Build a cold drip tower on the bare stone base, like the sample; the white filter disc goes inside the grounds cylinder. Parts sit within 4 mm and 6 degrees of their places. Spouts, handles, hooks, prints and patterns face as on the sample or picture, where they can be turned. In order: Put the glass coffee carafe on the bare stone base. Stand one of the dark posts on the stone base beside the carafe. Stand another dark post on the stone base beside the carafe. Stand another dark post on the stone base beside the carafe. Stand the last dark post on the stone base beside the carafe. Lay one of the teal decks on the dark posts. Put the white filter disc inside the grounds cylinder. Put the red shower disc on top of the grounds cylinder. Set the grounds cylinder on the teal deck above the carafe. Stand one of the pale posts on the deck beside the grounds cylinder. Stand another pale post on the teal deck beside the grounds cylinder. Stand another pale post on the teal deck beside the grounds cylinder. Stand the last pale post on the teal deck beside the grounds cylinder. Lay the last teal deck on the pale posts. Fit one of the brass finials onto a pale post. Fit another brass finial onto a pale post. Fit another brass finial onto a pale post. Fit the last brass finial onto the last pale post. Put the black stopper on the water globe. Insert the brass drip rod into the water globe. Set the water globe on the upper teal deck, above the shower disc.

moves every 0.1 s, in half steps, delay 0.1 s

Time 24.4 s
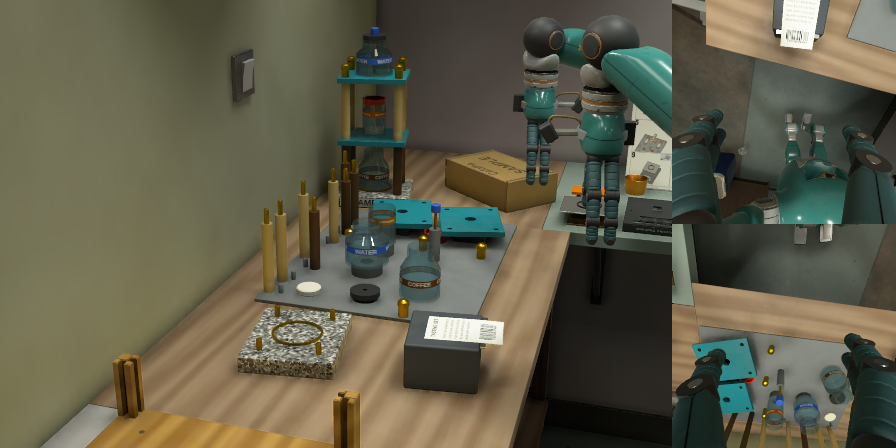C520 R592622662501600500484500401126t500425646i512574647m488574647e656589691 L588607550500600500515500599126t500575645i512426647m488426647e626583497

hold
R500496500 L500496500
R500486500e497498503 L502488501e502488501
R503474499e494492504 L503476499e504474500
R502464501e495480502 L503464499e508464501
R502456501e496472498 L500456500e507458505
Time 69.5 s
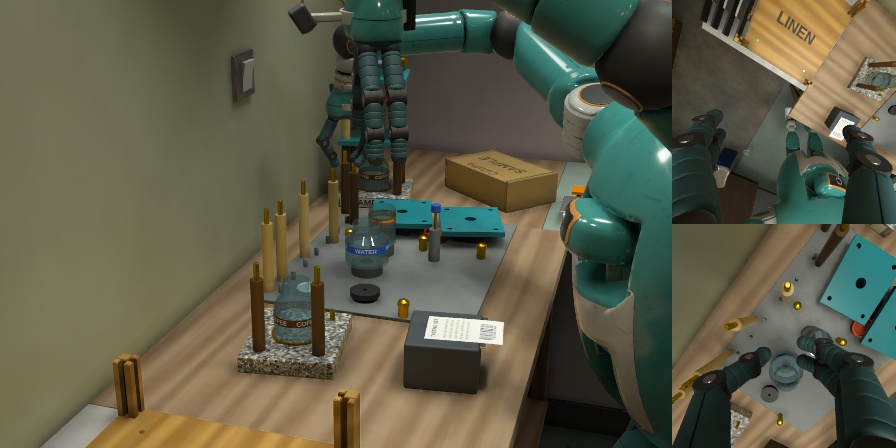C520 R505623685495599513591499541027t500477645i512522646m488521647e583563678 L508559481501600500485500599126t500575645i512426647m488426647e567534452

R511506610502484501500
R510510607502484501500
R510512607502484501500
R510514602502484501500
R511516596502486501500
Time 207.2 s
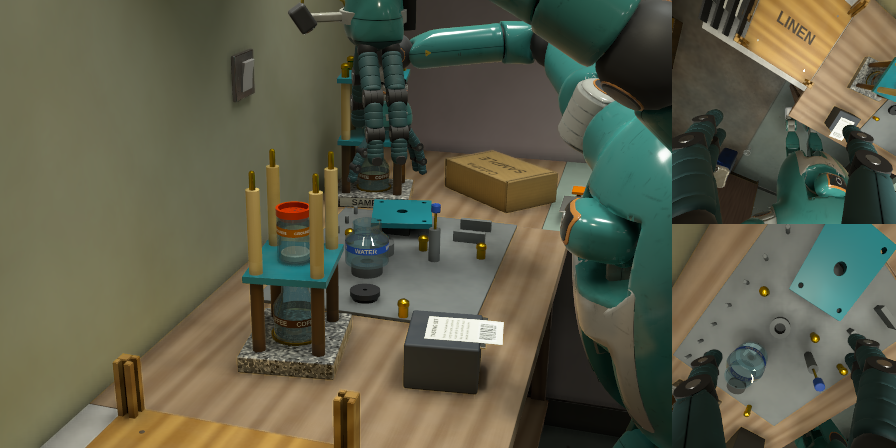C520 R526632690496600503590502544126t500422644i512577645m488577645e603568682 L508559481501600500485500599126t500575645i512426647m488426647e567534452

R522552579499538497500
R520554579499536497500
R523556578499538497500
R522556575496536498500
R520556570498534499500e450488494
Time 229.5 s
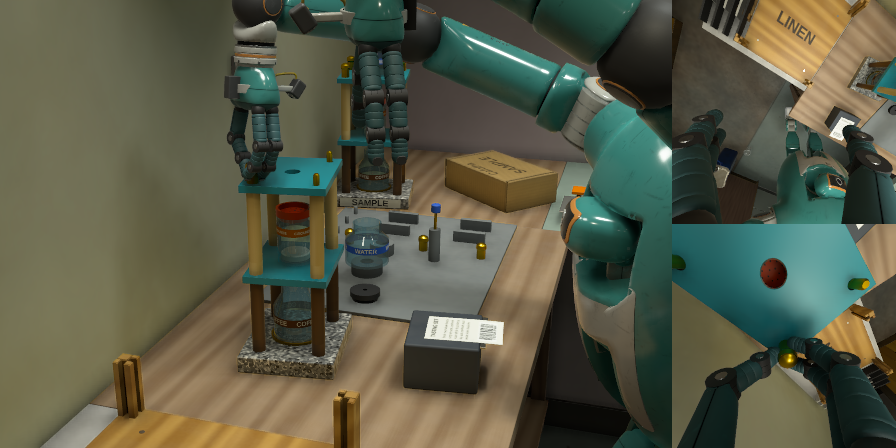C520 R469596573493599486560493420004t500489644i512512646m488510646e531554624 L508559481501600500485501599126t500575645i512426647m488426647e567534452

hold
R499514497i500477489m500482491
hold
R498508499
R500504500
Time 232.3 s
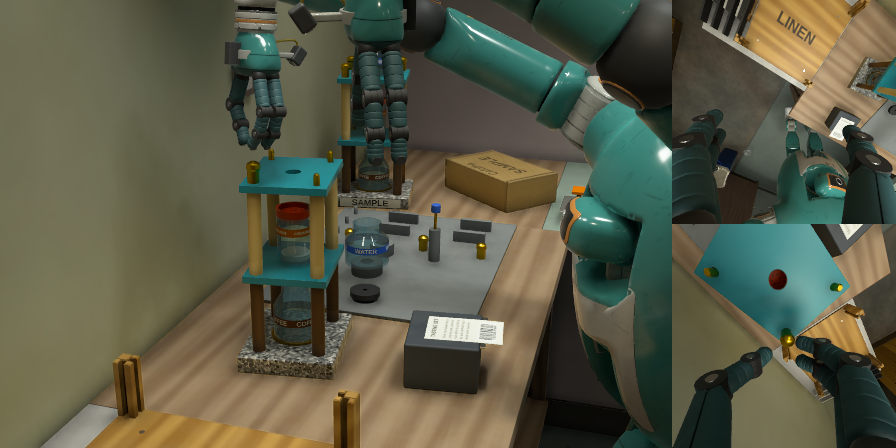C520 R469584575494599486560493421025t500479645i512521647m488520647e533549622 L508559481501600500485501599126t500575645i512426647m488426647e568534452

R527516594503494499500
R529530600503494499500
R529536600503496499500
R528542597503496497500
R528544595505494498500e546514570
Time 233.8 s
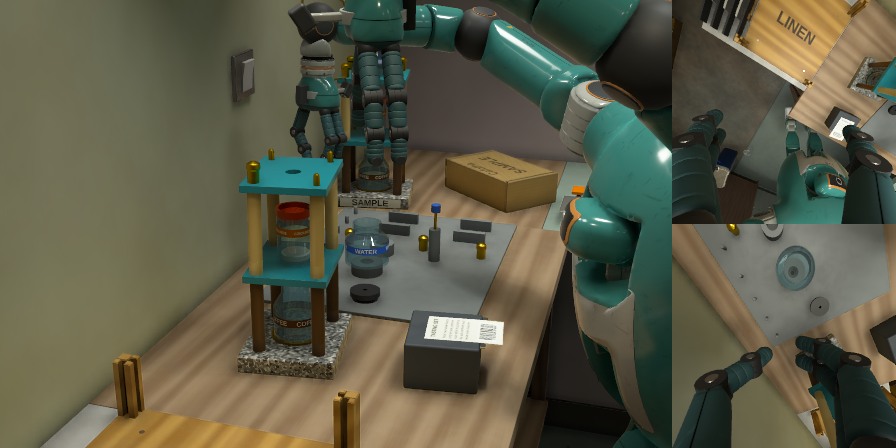C520 R492615651498600494572497431025t500479645i512521647m488520647e566562671 L508559481501600500485500599126t500575645i512426647m488426647e567534451

R525560587503494499500
R523562587503494499500
R524564585504496500500
R525566583504496500500
R523566582503496499500
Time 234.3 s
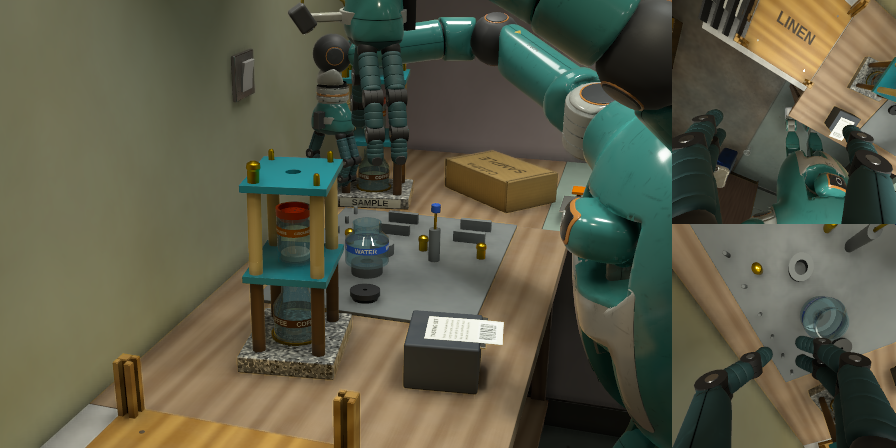C520 R499631674499600497575499434025t500479645i512521647m488520647e574565676 L508559481501600500485500599126t500575645i512426647m488426647e567534451

R522568579502496501500
R521572577502494501500
R520574570503496499500
R514568554503496499500
R510554533
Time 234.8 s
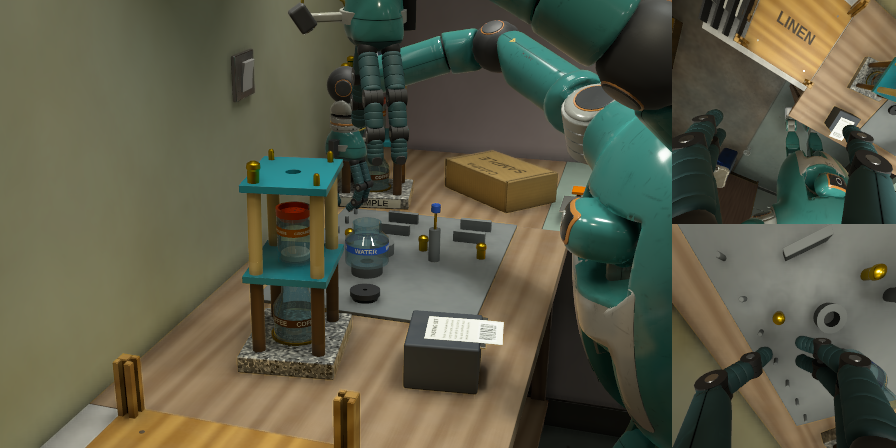C520 R506650695500600499578499437025t500479645i512521647m488520647e575569677 L508559481501600500485500599126t500575645i512426647m488426647e567534451

R504534515e491504496 Le500502500
R502514505502500501500
hold
hold
hold
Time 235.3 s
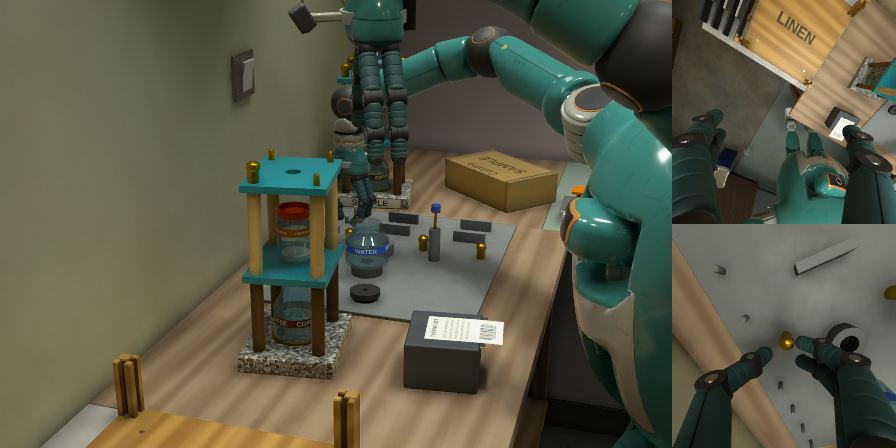C520 R507658700500600500579500438025t500479645i512521647m488520647e572571677 L508559481501600500485501599126t500575645i512426647m488426647e567534451

R499512497
R499522497
R501532498
R500536500
R500534500
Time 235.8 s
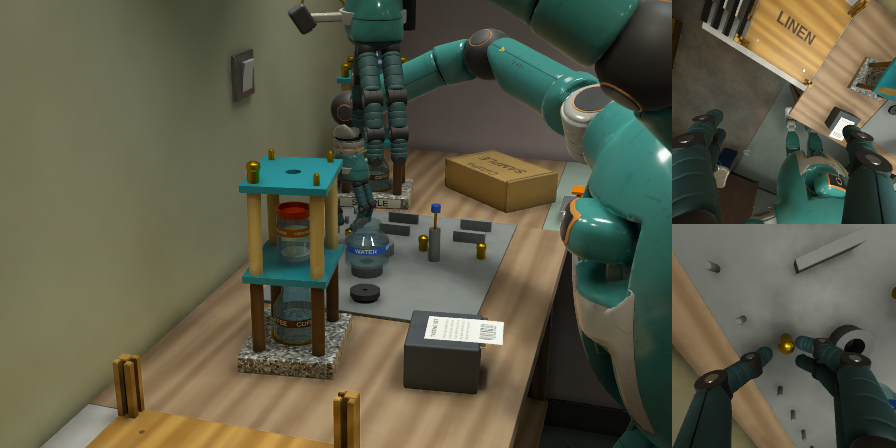C520 R507662700500600500579500438025t500479645i512521647m488520647e571572676 L508559481501600500485501599126t500575645i512426647m488426647e567534452

R500524500
hold
R500504500
hold
hold
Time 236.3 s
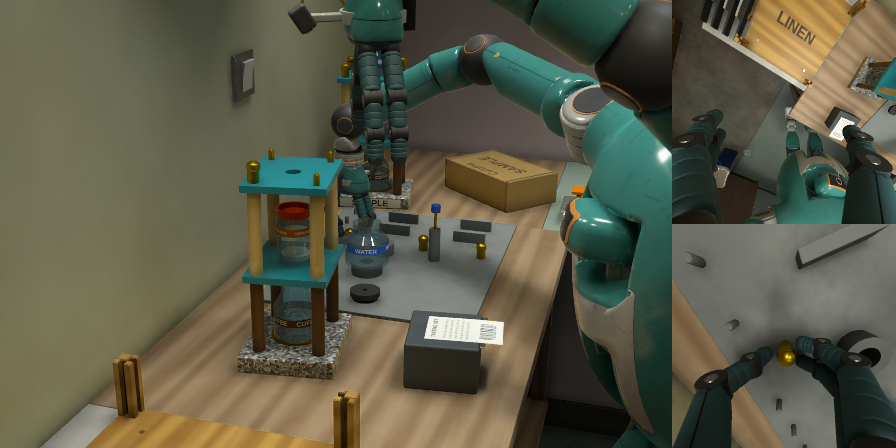C520 R507668699500600500579500438025t500479645i512521647m488520647e569575676 L508559481501600500485501599126t500575645i512426647m488426647e567534451

Rt500504500i500495500m500496500
R498498499t500505500m500495500
Ri500495500m500495500
Rt500505500i500494500m500495500
Rt500505500i500494500m500495500
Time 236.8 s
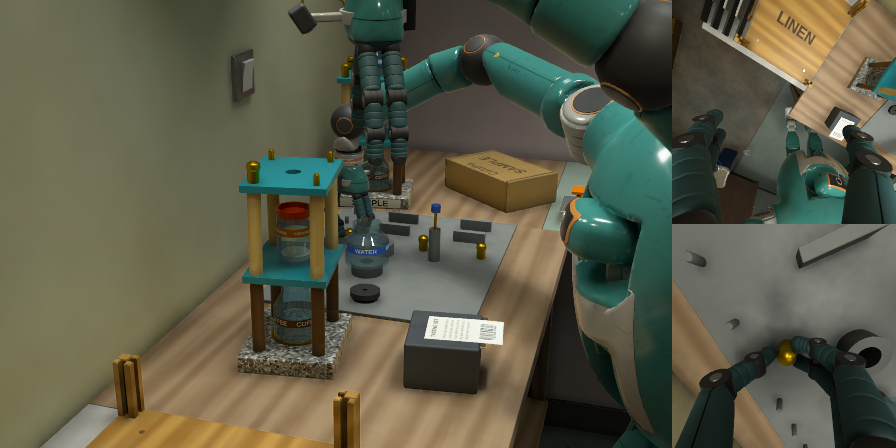C520 R507668699500600500579500438015t500483645i512516647m488516647e569575676 L508559481501600500485501599126t500575645i512426647m488426647e567534451

Rt500505500i500494500m500495500
Rt500499500i500499500m500495500
Ri500500499m500494500
Rt500505498i500495498m500497499
Rt500512496i500492497m500496497
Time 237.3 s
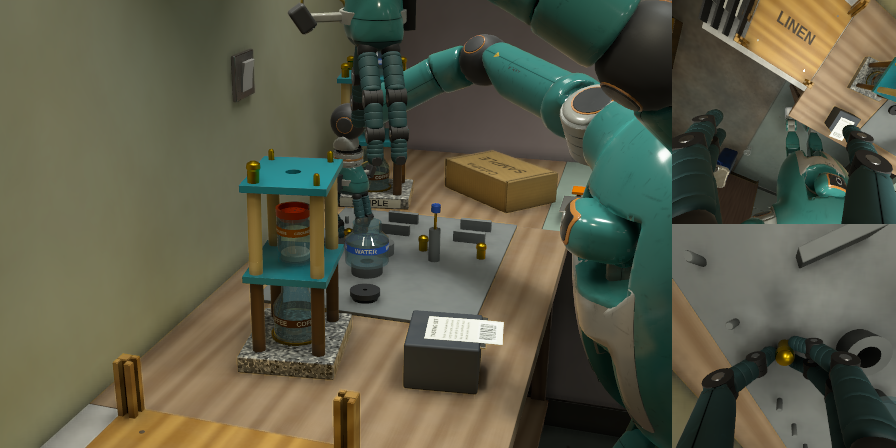C520 R507667699500600500579500438011t500483646i512513647m488510647e569575676 L508559481501600500485501599126t500575645i512426647m488426647e567534452

hold
Rt500511496i500491497m500494497
Rm500493497
Rt500510496i500490496m500492497
hold
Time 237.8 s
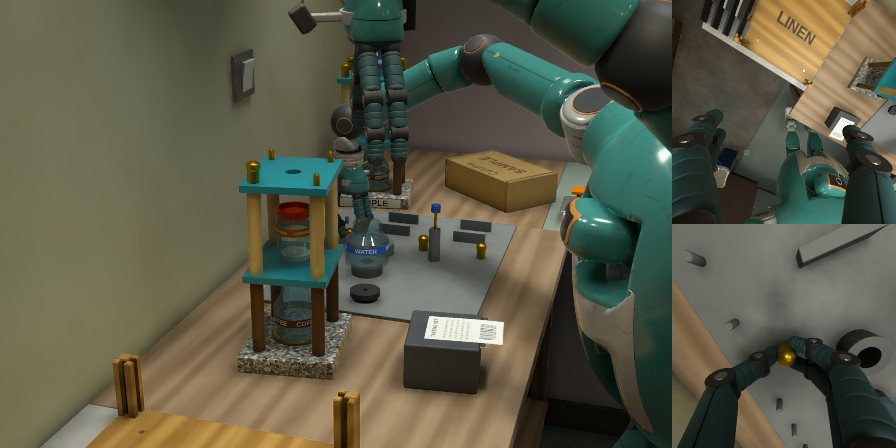C520 R507668699500600500579500438007t500487645i512512647m488511646e569575676 L508559481501600500485501599126t500575645i512426647m488426647e567534452

Rt500511495
Ri500489496
hold
Rt500511495m500492497
R500496500t500512495
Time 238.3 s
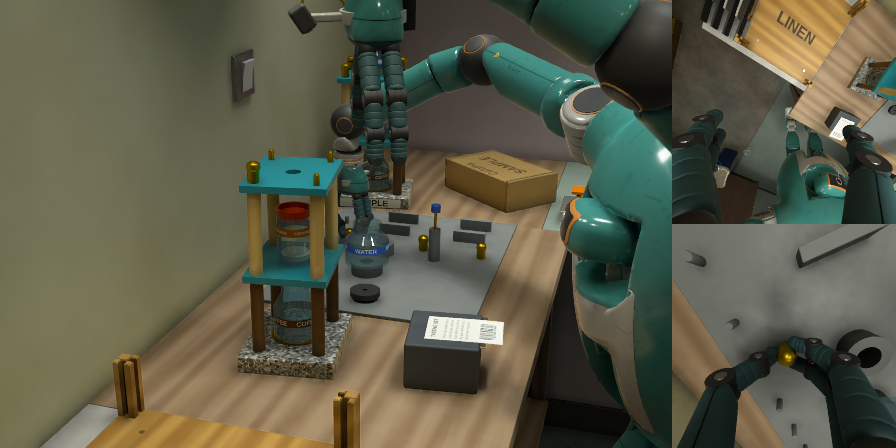C520 R507668699500600500579500438007t500487645i512512647m488511646e569575676 L508559481501600500485501599126t500575645i512426647m488426647e567534452

R501478498i500488496
R501456494m500491497
R499434478i500488495
R493418460m500491496
R492414444t500514494i500487495m500490496
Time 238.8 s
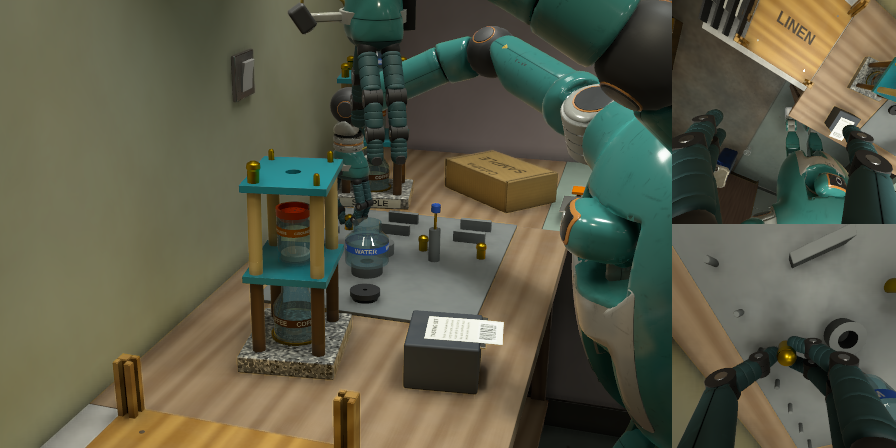C520 R507657696500600500579500438007t500487645i512512647m488510646e573571677 L508559481501600500485501599126t500575645i512426647m488426647e567534452

R490418432
R489422425
R490426424
R489430421
R489432419
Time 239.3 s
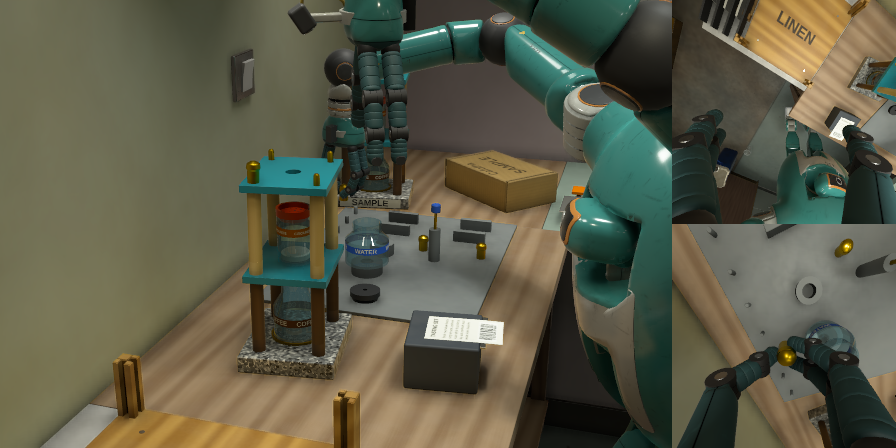C520 R504635677500600500579500438006t500487645i512512647m488510646e578565677 L508559481501600500485501599126t500575645i512426647m488426647e567534452

R487434416
R487436414
R487438414
R487440414e468482479
R488442412e462482477
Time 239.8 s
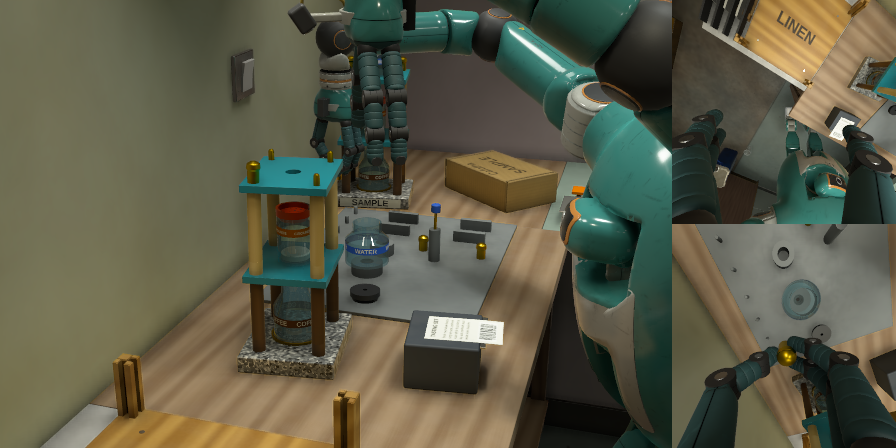C520 R500618654500600500579500438006t500487645i512512647m488510646e573563675 L508559481501600499485501599126t500575645i512426647m488426647e567534452

R487440409
R487446409
R485446409500500500500
R487446409
R487448409
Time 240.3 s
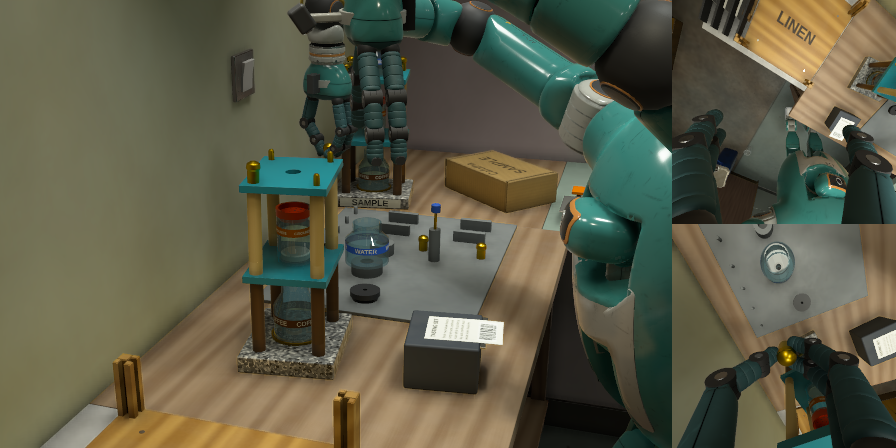C520 R496603630500600500579500438006t500487645i512512647m488510646e561559667 L508559481501600499485501599126t500575645i512426647m488426647e567534452

R486450407e450474450
R484450406e451470442
R485452404
R487458405
R486460402
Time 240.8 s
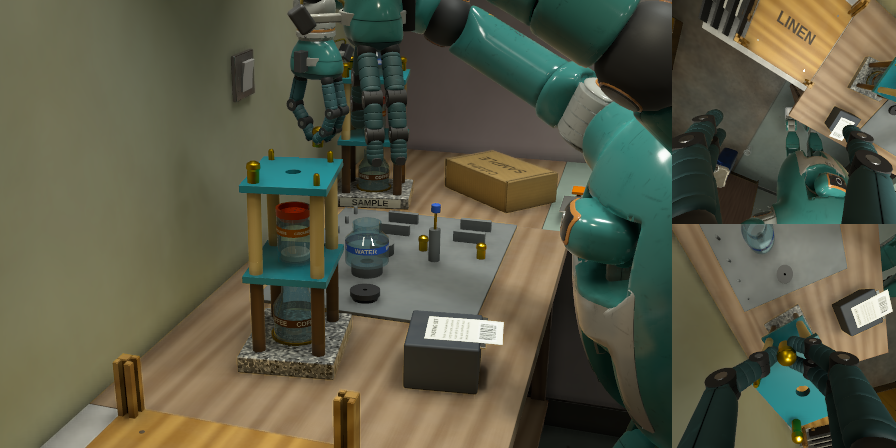C520 R492590604500600500579500438006t500487645i512512647m488510646e548552653 L508559481501600499485501599126t500575645i512426647m488426647e567534452

R486462402
R485468400
R485478400
R487496409
R488512427
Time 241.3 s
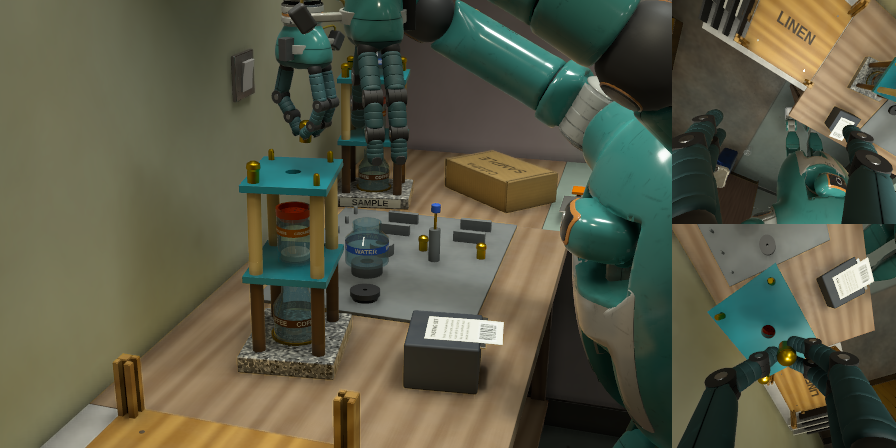C520 R488582578500600500579500438006t500487645i512512647m488510646e537547631 L508559481501600499485501599126t500575645i512426647m488426647e567534452

R491524455
R496530479
R499522493
hold
hold
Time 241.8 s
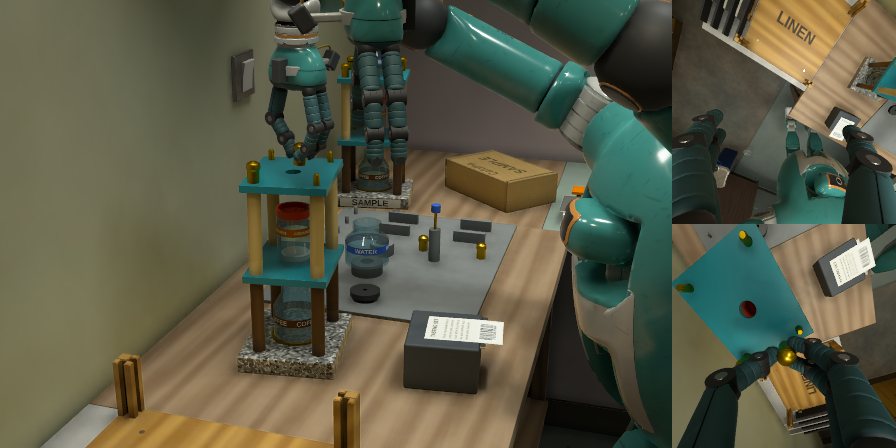C520 R486587569500600500578500438006t500487645i512512647m488510646e533549623 L508559481501600500485501599126t500575645i512426647m488426647e567534452

hold
R515500500500500496500e505492504
R527504499501500492500
R527506499501500492500
R520508500501500492500
R511514500501500494500
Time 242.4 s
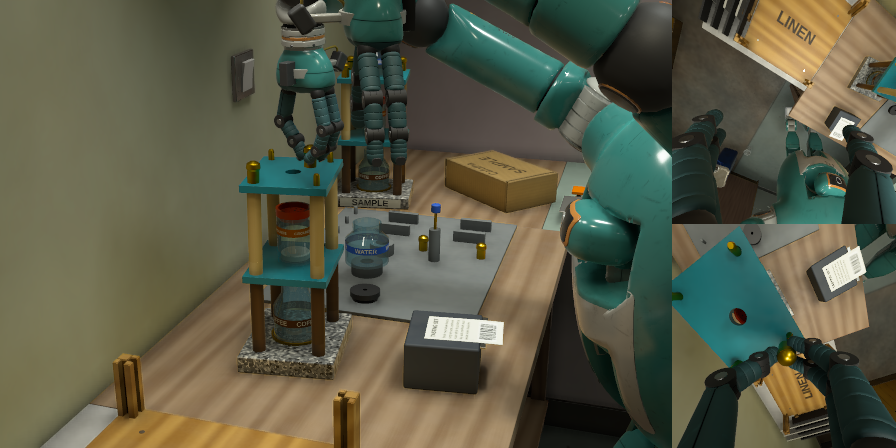C520 R490588569504600500578497438006t500487645i512512647m488510646e534548624 L508559481501600500485501599126t500575645i512426647m488426647e567534451

R503518499
R500518500
R500516500
hold
hold
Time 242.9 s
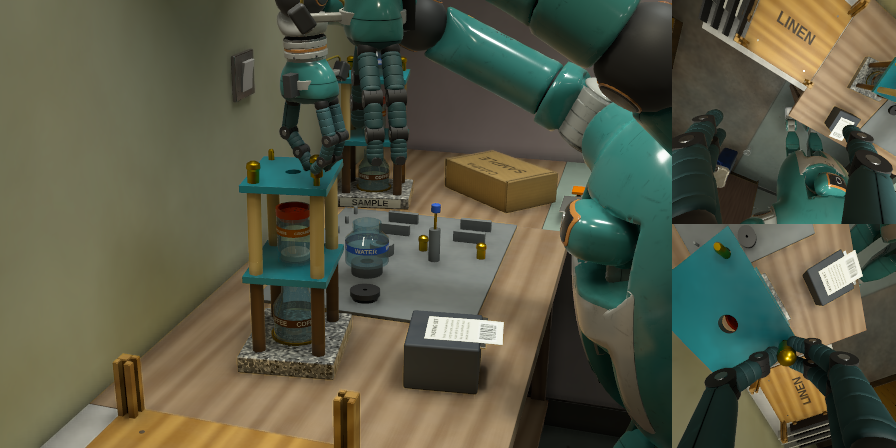C520 R492592569507600501578495438006t500487645i512512647m488510646e533550625 L508559481501600500485501599126t500575645i512426647m488426647e567534451

hold
R498512499t500519491i500482492m500486494
R498520499t500521489i500480490m500484492
R497522501t500522489
R497520501
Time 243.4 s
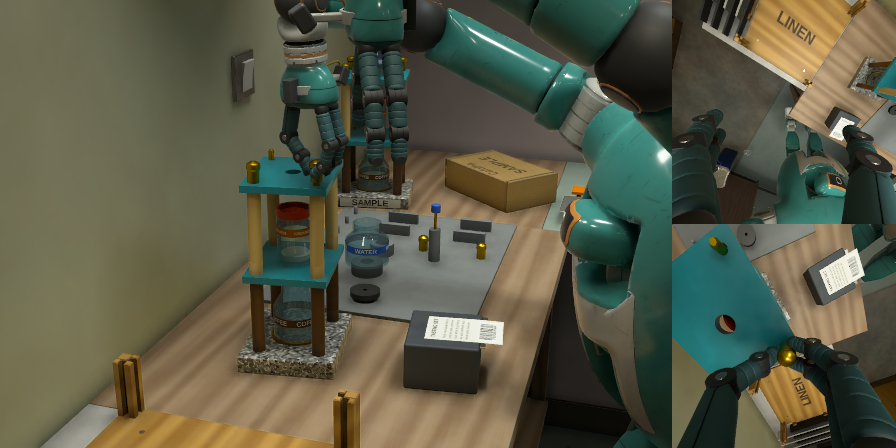C520 R492594568507600501578495438005t500488645i512511647m488510646e533551626 L508559481501600500485501599126t500575645i512426647m488426647e567534451

R500514500m500484493
R500510500
hold
hold
R500506500
R500504500
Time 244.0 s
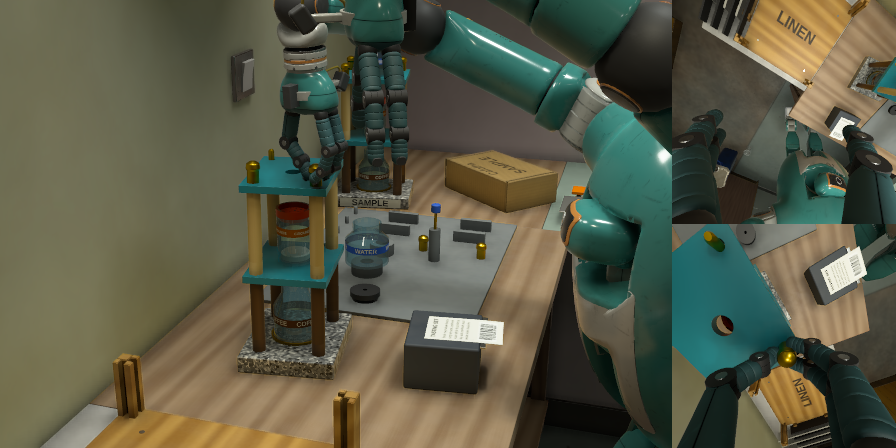C520 R491595569507600501578495438005t500488645i512510646m488510646e533551626 L508559481501600500485501599126t500575645i512426647m488426647e567534451

R500502500
Rt500516492i500486494m500488495
R500502500t500506498i500495499m500496499
Rt500499500i500501500m500501500
Rt500498500i500502500m500502500
Ri500501499
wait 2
R500500500m500501500
R500498500t500496500i500504500m500505500
R500496500t500492500i500508500m500509500
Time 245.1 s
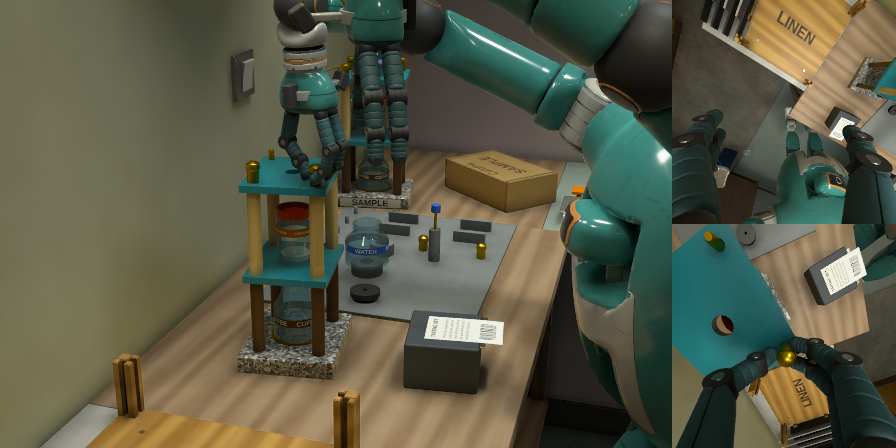C520 R491595569507600501578495438010t500485645i512513646m488512646e533551626 L508559481501600500485501599126t500575645i512426647m488426647e567534451

R500492500t500493500i500508500m500510500
Rt500497500i500504500m500506500
Rm500501500
hold
hold
R500480500
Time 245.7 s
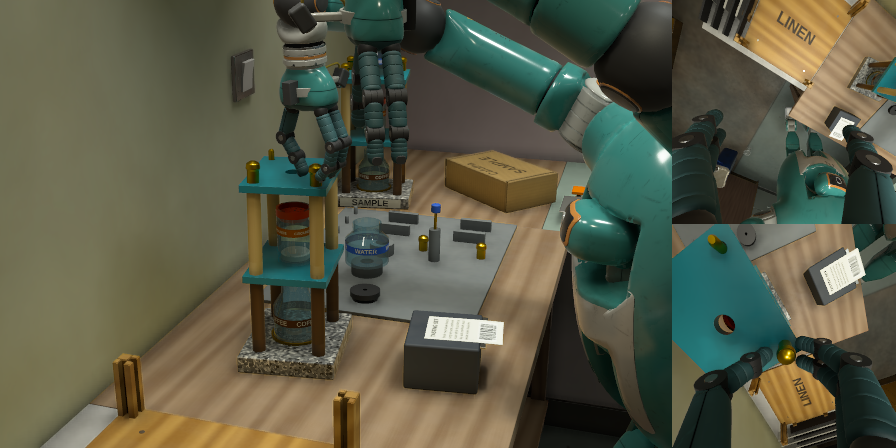C520 R491594569507600501578495438024t500479645i512521646m488520646e533551626 L508559481501600500485501599126t500575645i512426647m488426647e567534451

R502460501
R504456506500498500500
R507464518500496500500
R518476545500490500500e525478537
R531486570500484500500e537480564
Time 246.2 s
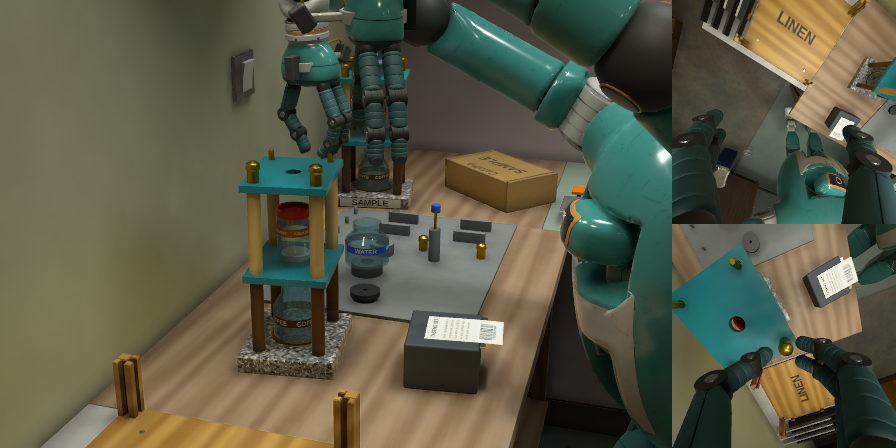C520 R493585571507600501580495440024t500479645i512521646m488520646e534548625 L508559481501600500485500599126t500575645i512426647m488426647e567534451

R538494588499480502500e540496583
R541500596497476501500e545510592
R542512599500476500500e549518589
R541508596500476500500e559512585
R543514597500476500500e560518578
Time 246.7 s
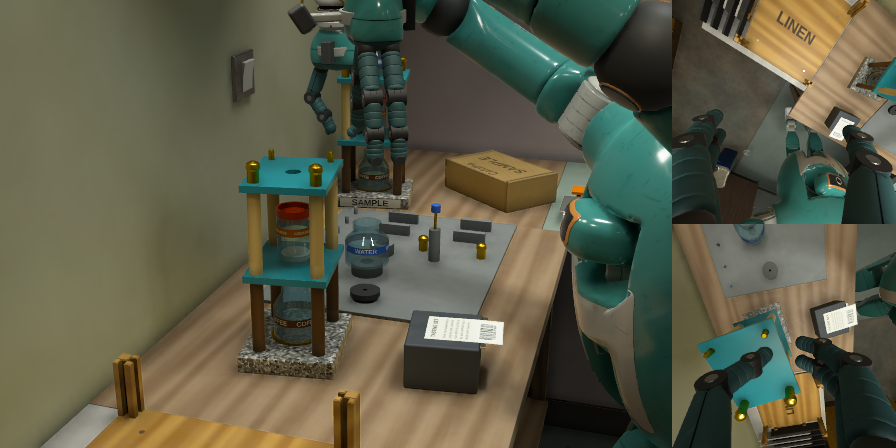C520 R502584593505600501589496455024t500479645i512521646m488520646e546547647 L508559481501600500485500599126t500575645i512426647m488426647e567534451

R543516597500476500500
R541522596500478500500
R539524596499478502500
R539528596500478500500
R540528594500478500500
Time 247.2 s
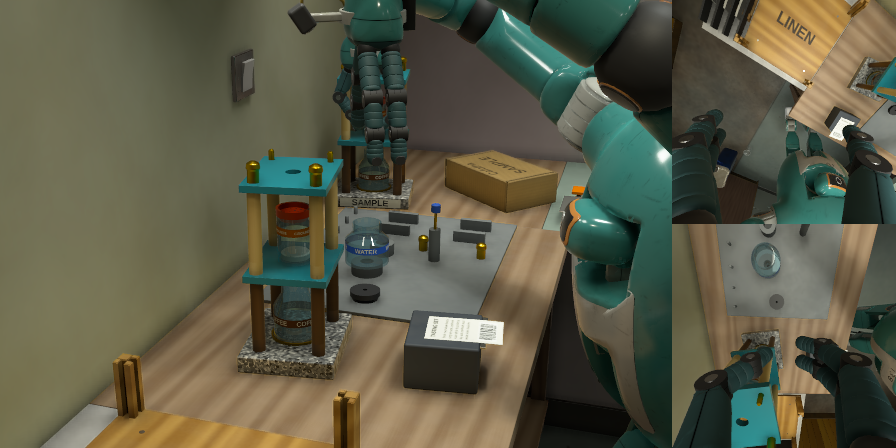C520 R515590622503600501597497478024t500479645i512521646m488520646e564554667 L508559481501600500485500599126t500575645i512426647m488426647e567534451

R541532592500478500500
R539536591499478502500
R537540590499476502500
R537544590500478500500
R538548588500478500500
